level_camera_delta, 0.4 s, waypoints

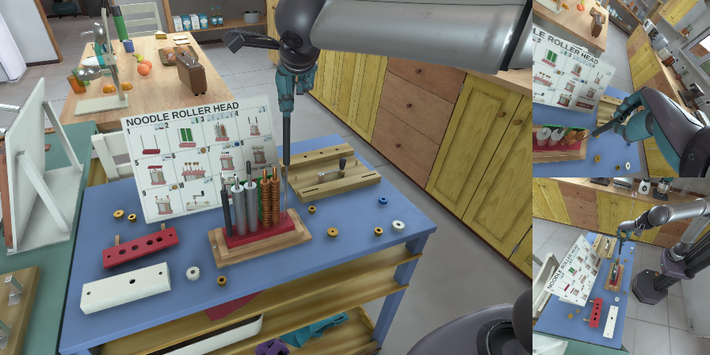R 34 285 597, 0 100 10, 3 -10 99, 7, tips 15 35 124, 23 57 126, 6 57 125, -9 40 61, -21 39 55. Base. Camera 645, -2 61 79, 100 3 0

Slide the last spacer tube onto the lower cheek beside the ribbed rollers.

R501614499501500501493t502516495i498491497m499493497r500500501l500500500
